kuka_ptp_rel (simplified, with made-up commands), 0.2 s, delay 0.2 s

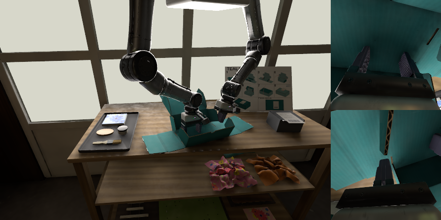R joints -5 33 -98 92 -19 -47 117, -50 -110 42, 4 25 -97, 17 95 25, 0. L joints -14 20 -77 83 -6 -62 70, -27 71 16, -7 1 -100, 18 98 0, 70. Torso joints 689. Base. Camera -580 548 480, 78 -46 -43, -51 -86 -2

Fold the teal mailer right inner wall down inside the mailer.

R: PTP_REL {A1 -0.04, A2 0.32, A3 0.08, A4 0.08, A5 -0.10, A6 0.23, A7 0.04}
R: GRIP(0.5)
L: GRIP(70.0)
